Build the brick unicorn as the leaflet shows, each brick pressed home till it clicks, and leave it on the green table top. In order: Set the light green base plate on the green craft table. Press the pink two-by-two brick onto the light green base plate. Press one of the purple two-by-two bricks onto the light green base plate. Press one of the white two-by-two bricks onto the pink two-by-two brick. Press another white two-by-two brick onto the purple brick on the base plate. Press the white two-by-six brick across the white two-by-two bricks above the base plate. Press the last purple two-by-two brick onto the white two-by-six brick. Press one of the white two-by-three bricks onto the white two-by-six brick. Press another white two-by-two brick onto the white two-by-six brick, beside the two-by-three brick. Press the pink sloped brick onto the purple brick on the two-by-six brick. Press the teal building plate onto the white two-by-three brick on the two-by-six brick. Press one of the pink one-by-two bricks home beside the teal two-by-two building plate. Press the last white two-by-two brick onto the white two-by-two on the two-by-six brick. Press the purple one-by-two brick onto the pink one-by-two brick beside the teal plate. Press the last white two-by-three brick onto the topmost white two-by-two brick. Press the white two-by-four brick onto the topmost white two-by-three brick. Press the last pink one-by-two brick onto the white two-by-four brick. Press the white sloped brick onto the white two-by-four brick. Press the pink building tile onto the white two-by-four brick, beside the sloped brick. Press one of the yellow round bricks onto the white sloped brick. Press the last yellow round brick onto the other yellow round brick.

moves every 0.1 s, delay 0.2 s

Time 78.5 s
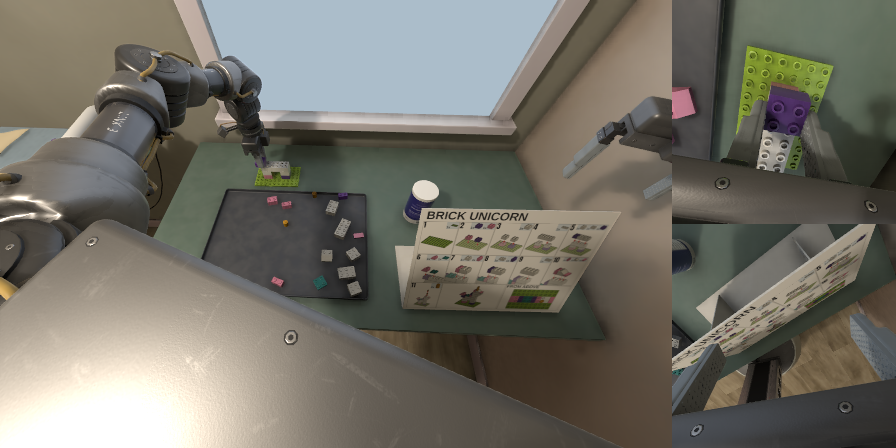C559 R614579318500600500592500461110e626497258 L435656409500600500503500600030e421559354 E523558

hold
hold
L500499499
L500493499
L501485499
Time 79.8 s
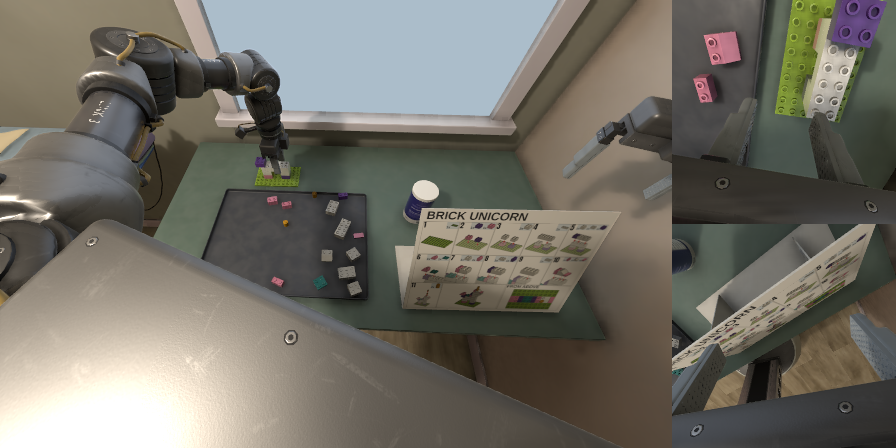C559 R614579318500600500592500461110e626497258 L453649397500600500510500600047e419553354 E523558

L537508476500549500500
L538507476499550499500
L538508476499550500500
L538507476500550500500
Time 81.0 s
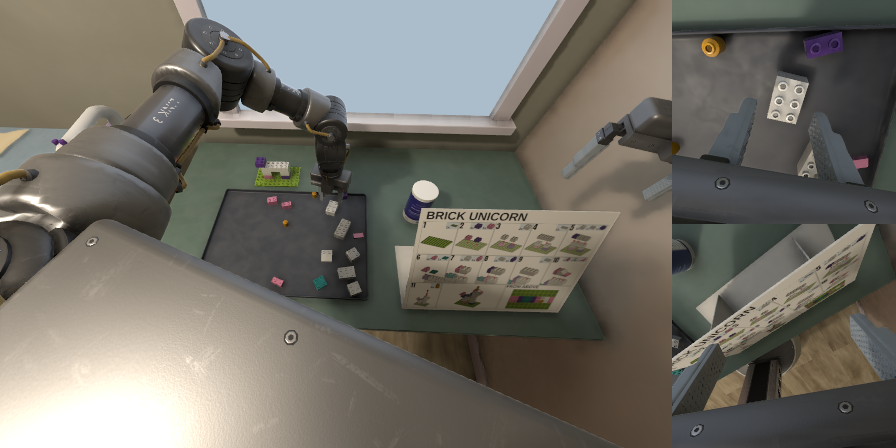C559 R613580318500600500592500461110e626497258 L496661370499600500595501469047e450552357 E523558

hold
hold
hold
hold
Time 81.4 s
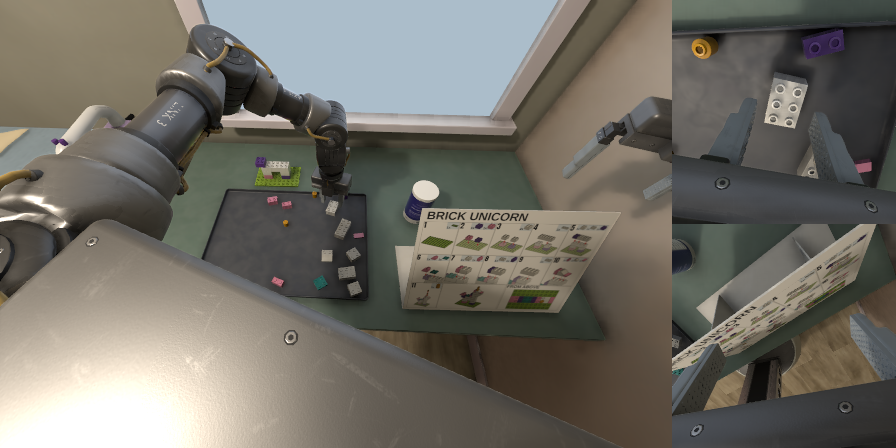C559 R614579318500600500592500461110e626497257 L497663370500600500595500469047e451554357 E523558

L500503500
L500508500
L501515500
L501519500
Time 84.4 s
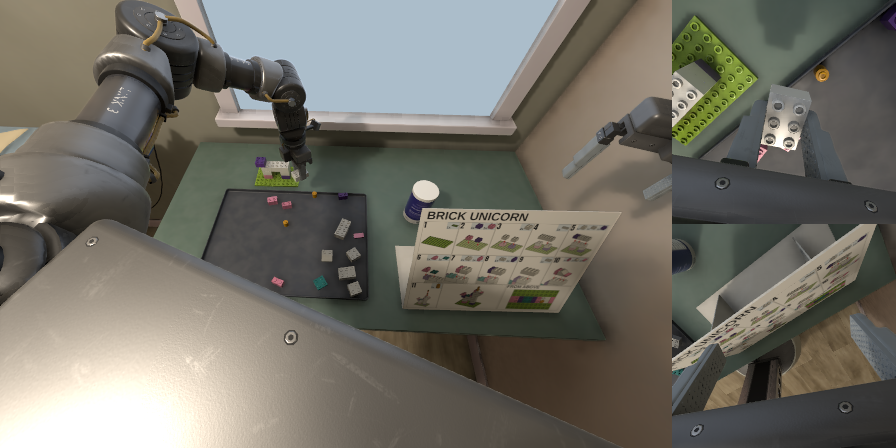C559 R614579318500600500592500461110e626497257 L468649391500600500549500413030e430547356 E523558

L453492534500532500500e492506500
L461499528500523500500e500508501
L478508516500512501500e505513502
Re501500500 L491513507e505514501
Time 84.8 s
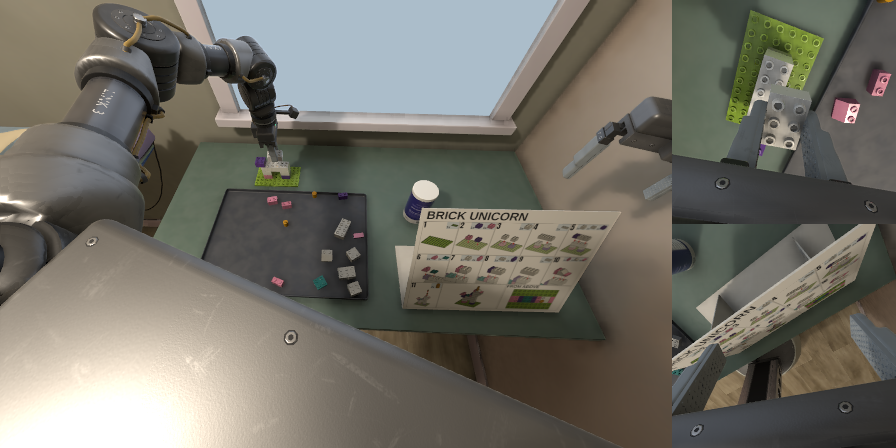C559 R614579318500600500592500461110e626497257 L448645405501600500504500400030e423547355 E523558

L499510501
L500504500501500500500
hold
hold
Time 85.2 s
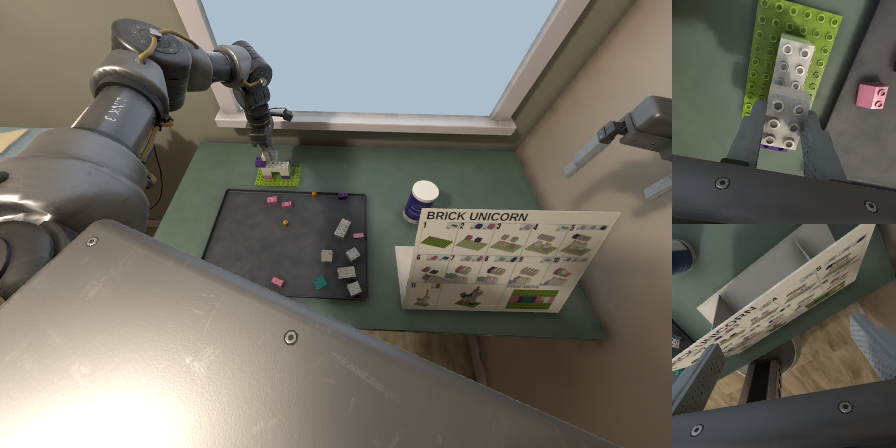C559 R613580318500600500592500461110e626497257 L443648408500600500497500400030e425552356 E523558

hold
L502501500
L503503500
L503508500500501500500
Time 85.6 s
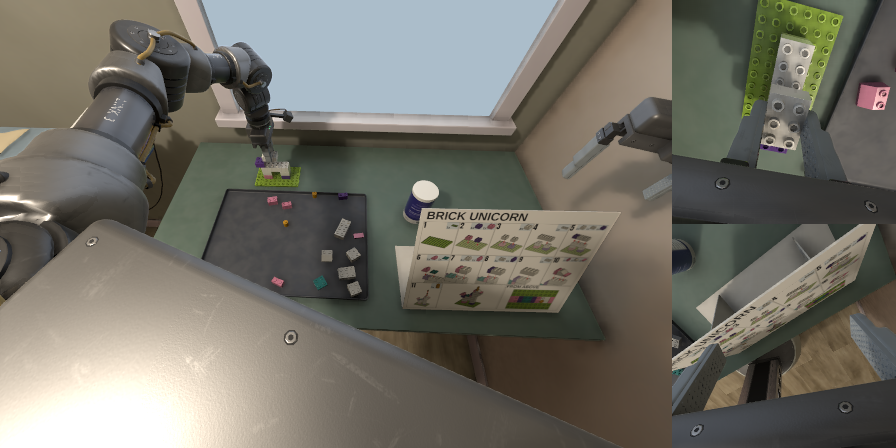C559 R614580318500600500592500461110e626497258 L444649408500600500497500400030e424552356 E523558

L501513499
L499514499
L498512500
L498508500
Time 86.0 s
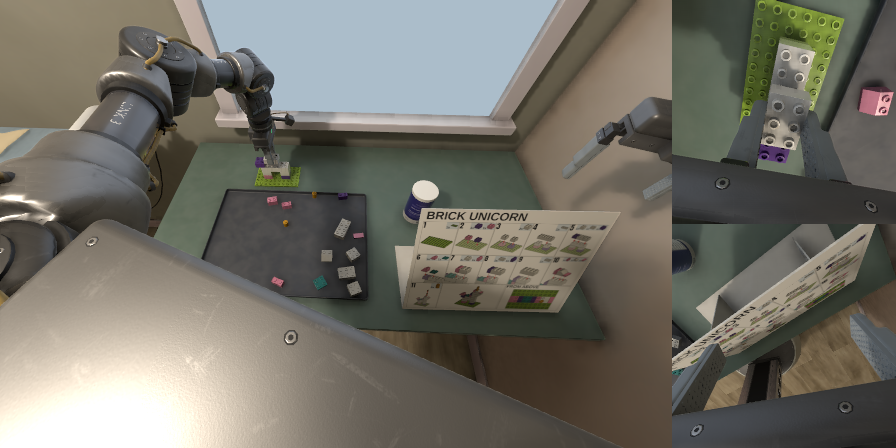C559 R614580318500600500592500461110e626497258 L444652408500600500496500400030e426554356 E523558

L499506500
L500505501
L500508500
L500511501
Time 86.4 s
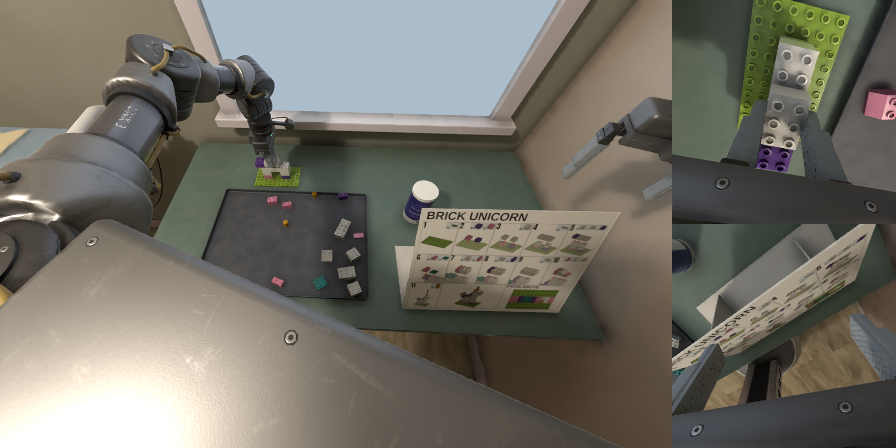C559 R614580318500600500592500461110e626497258 L444655408500600500496500400030e426557356 E523558

L500514501
hold
hold
L500506500
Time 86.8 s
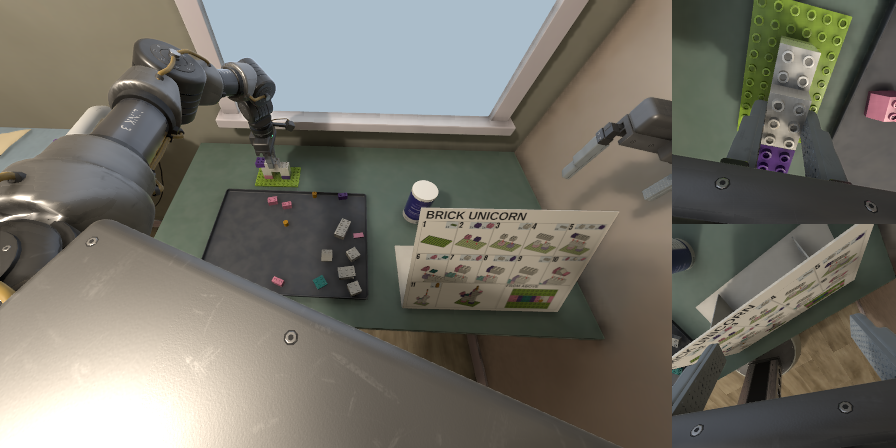C559 R613580318500600501592501461110e626498259 L444656409500600500497500400030e428558357 E523558

L500501500
L500500500
hold
hold
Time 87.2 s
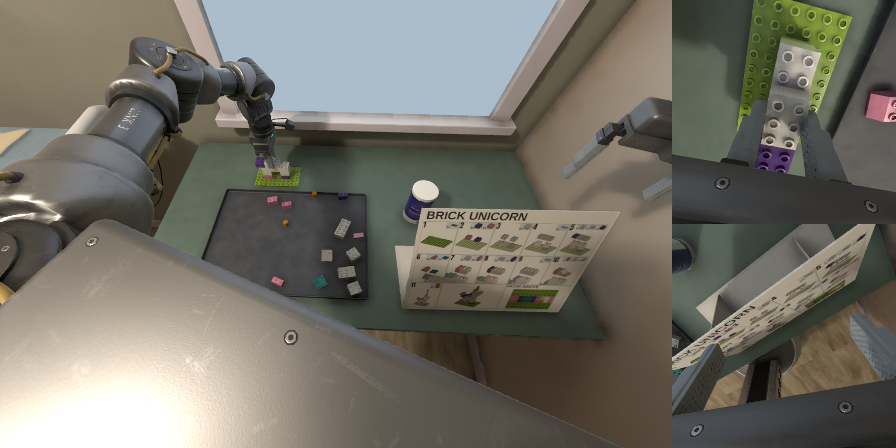C559 R614580318500600500592500461110e626497258 L444656408500600500496500400030e427557356 E523558

L500500499500500500517
hold
hold
hold
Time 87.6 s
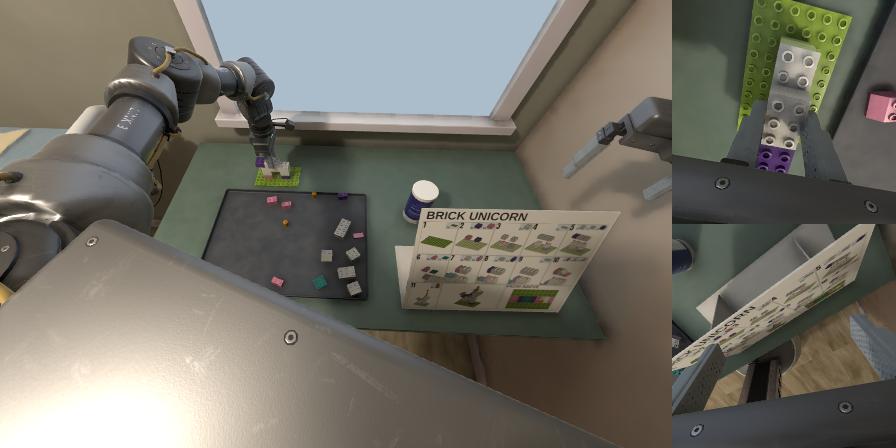C559 R614580318500600500592500461110e626497258 L444656408500600500496500400030e426557356 E523558

L500499500
L500492500
L502484498500499500500
L509477490500498500500
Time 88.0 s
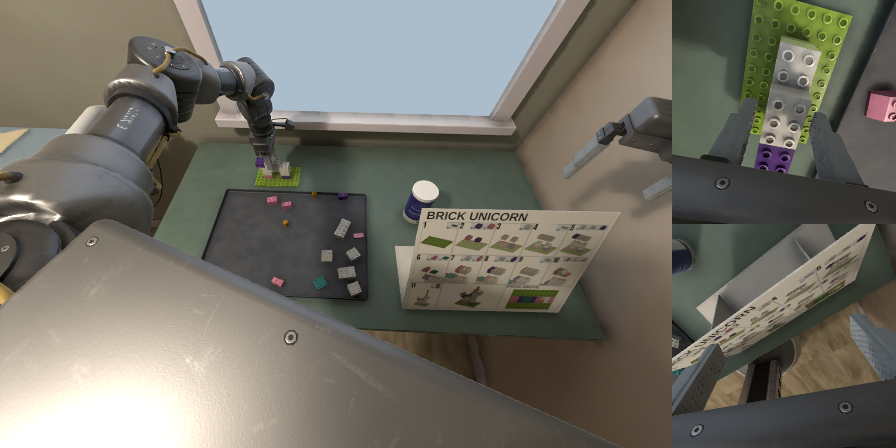C559 R614580318500600500592500461110e626497258 L444656408500600500496500400047e426557356 E523558

L519476478500496500500
L531485462500492500500
L542497450499489500500
L547506443499487500500
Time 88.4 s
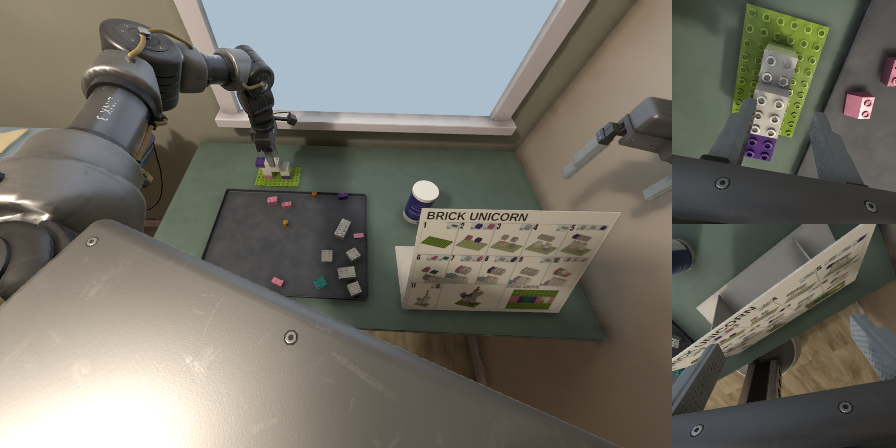C559 R614580318500600500592500461110e626497257 L448648403500600501500501400047e422551355 E523558

L550509442499487500500
L549509442500487500500
L550509441500487500500
L549509441500487500500
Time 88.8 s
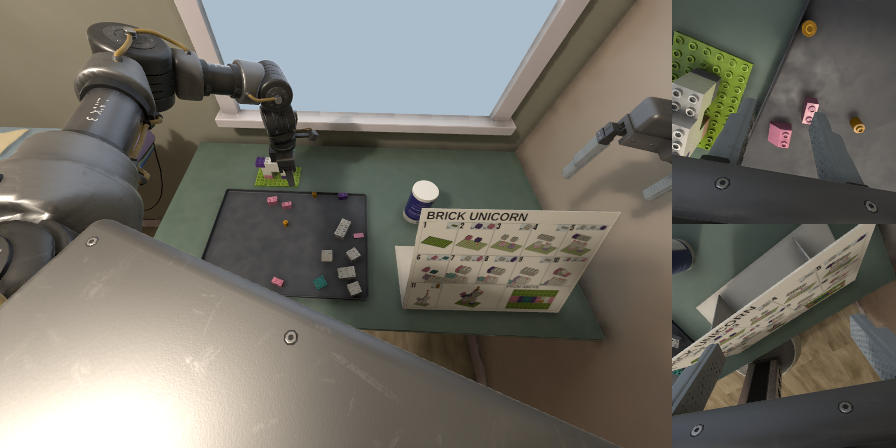C559 R614580318500600500592500461110e626497258 L466650382500600500517500401047e419552354 E523558

L549509442499487500500e538512505
L550509442499486500500e543511504
L549509442499486500500
L549509442500487499500e554513499
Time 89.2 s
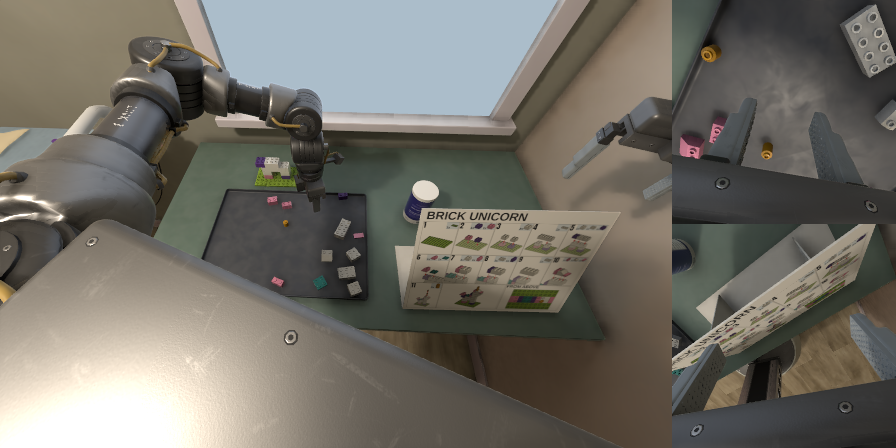C559 R614580318500600500592500461110e626497258 L485653359500600500534501406047e430557356 E523558

L548509443500487499500e560507496
L545510447500489500500e559508493
L539512455500492500500e553515489
L525516470500495500500e535517490
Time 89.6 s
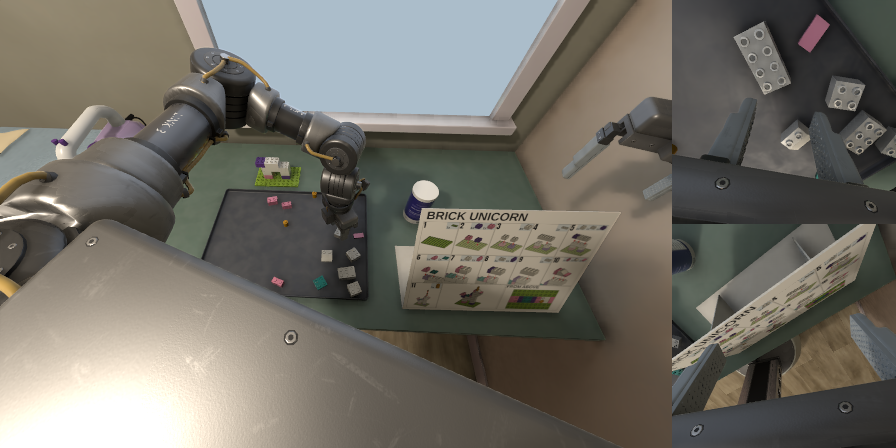C559 R614580318500600500592500461110e626497258 L504657337500600500550500413047e450561356 E523558

L512517486
L502511497
hold
hold
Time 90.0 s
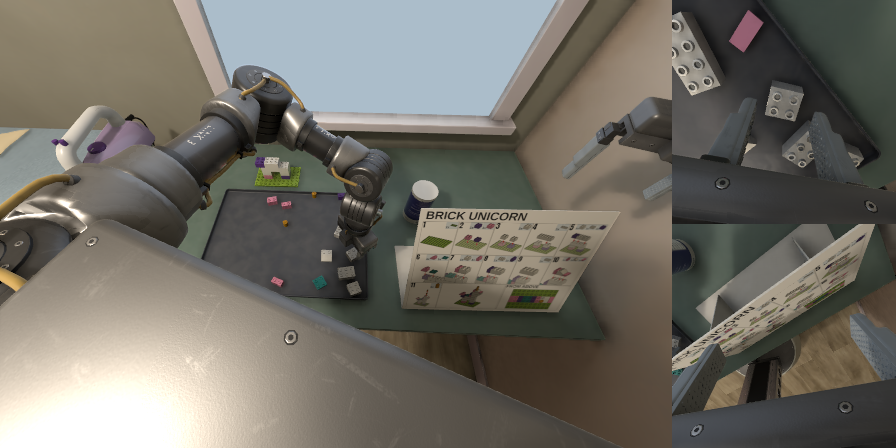C559 R613580318500600500592500461110e626497258 L513662327500600500555501416047e465566353 E523558

L500500500
hold
L500502500
L499505500500501500500
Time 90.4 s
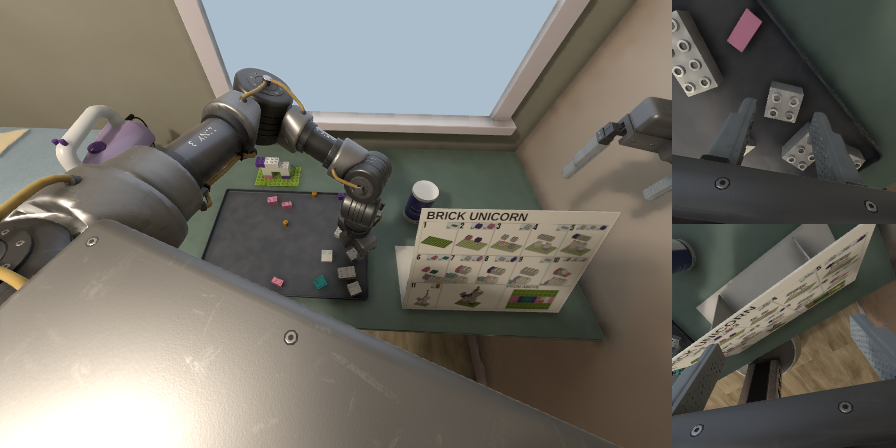C559 R614580318500600500592500461110e626497258 L513663327500600500555500416047e465567352 E523558

L499511500
L499517500
L499519499
L499515499
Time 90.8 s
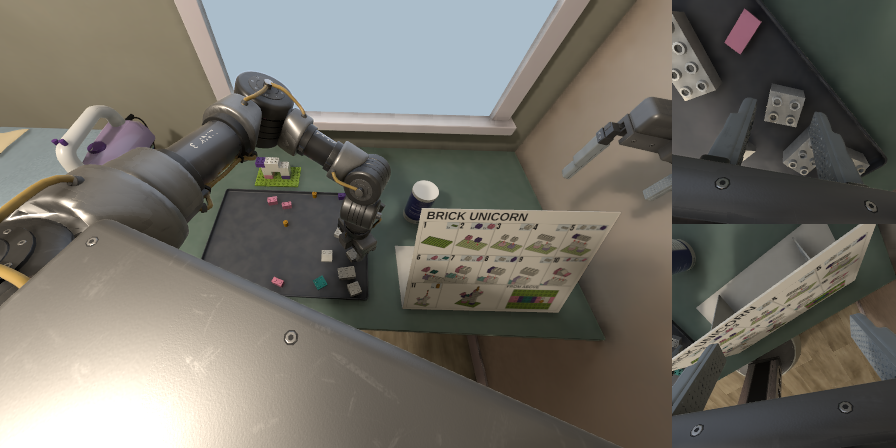C559 R614580318500600500592500461110e626497258 L513666327500600500554500416047e465568352 E523558

L500509500
hold
L500501500
hold
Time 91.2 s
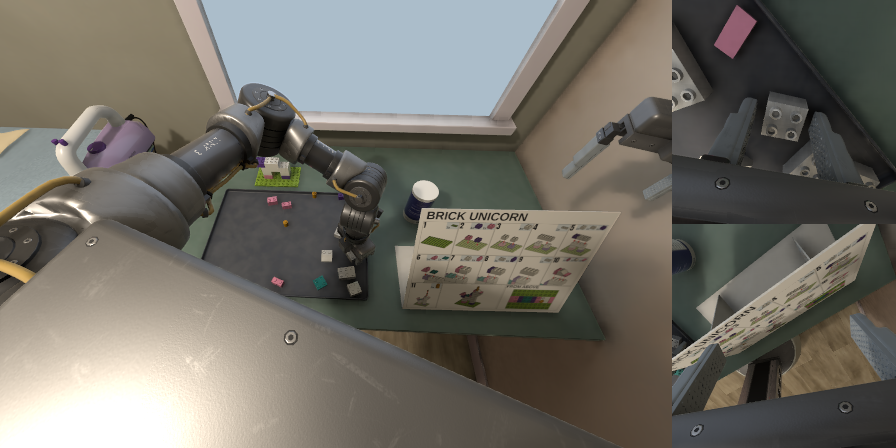C559 R614580318500600500592500461110e626497258 L513671326500600500554500416047e465573351 E523558

hold
L500500500500500500480
hold
hold
hold
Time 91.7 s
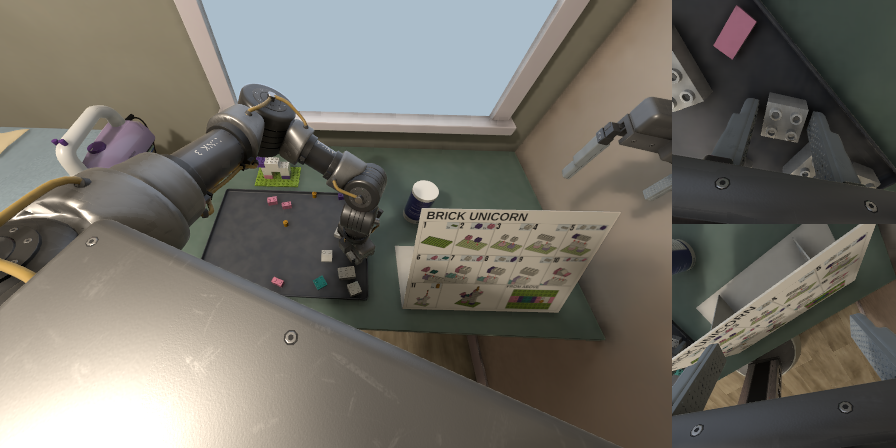C559 R614580318500600500592500461110e626497258 L513671326500600500554500416037e465573351 E523558

L500500500500501500494
hold
L499500500500500500500
hold
hold
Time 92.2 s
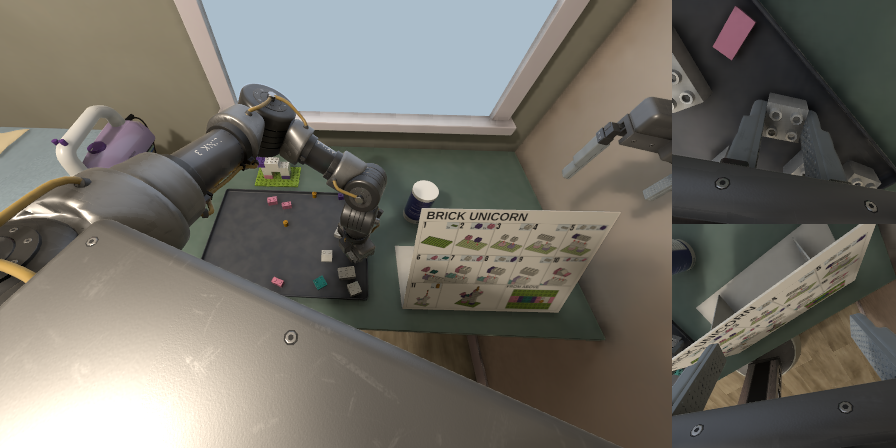C559 R614580318500600500592500461110e626497258 L513671326500600500553500415030e465573351 E523558

hold
L500493500
L499484501
L495471508500502500500
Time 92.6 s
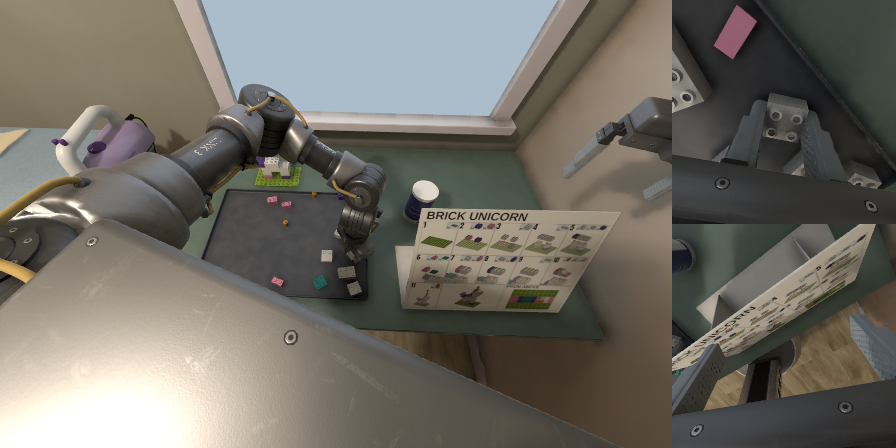C559 R614580318500600500592500461110e626497258 L512671326500600500554500416030e465573351 E523558

L487463517500504500500
L476466535500508500500
L464476549499511500500
L458484558499512500500
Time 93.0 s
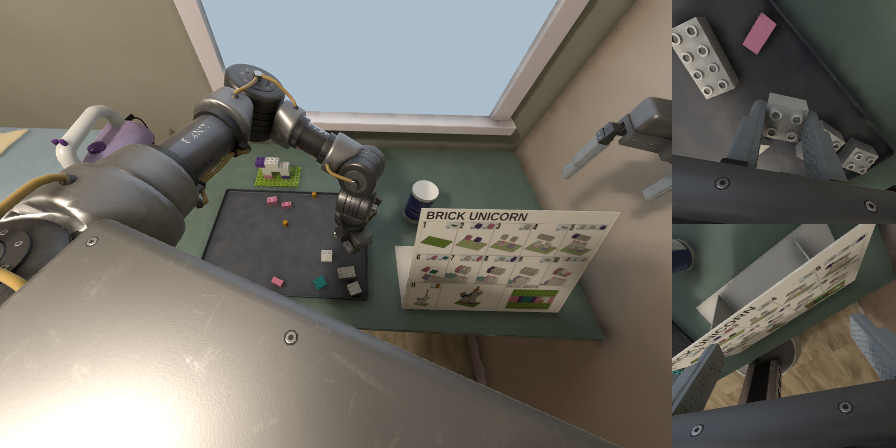C559 R613580318500600500592500461110e626497258 L509660331500600501551500414030e462566353 E523558

L456487560500513500500
L456488560500513500500e456479502
L457488559500513500500
L458488559501513500500
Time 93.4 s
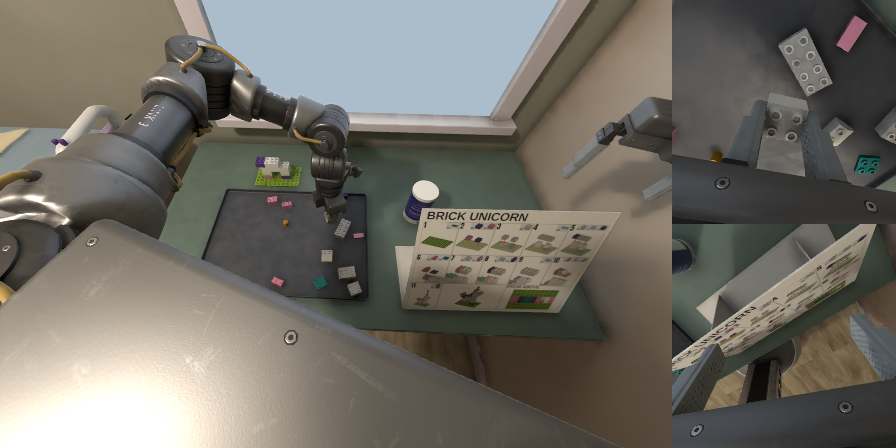C559 R614580318500600500592500461110e626497257 L494653353500600500536500407030e443557357 E523558

L457488559501514500500
L456488560500514501500
L457488561500514500500
L457488560500513500500
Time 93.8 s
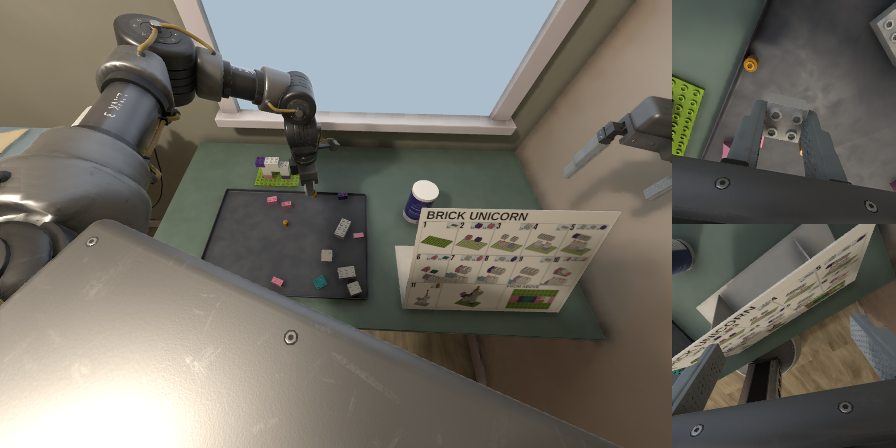C559 R614579318500600500592500461110e626497258 L477649376500600500519500402030e429550356 E523558

L458489558501513500500
L462494552501510501500
L469501544501508501500
L481509528
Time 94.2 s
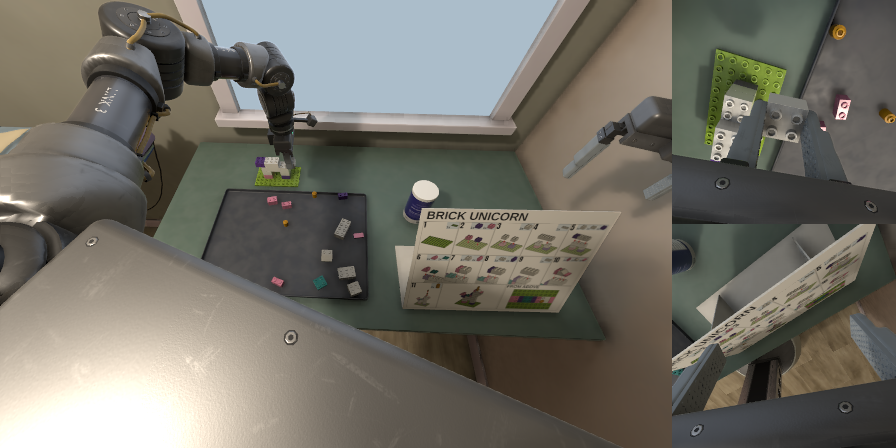C559 R614579318500600500592500461110e626497258 L460644399500600499502499400030e426547356 E523558

L491514512
L498512502
hold
hold
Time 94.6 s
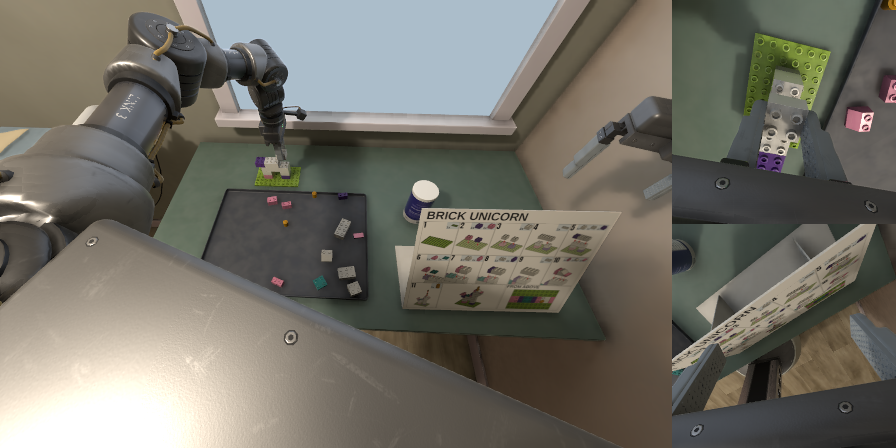C559 R614579318500600500592500461110e626497257 L453648408500600500497500400030e431550356 E523558

hold
hold
L503501499
L504504498
L503509498
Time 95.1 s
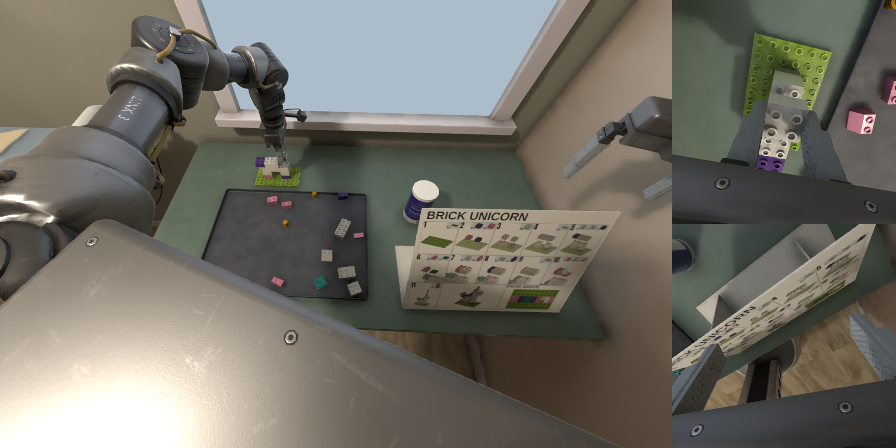C559 R614579318500600500592500461110e626497258 L454648408500600500496500400030e432551357 E523558

L501513499
L498514500
L497512500
L498508500
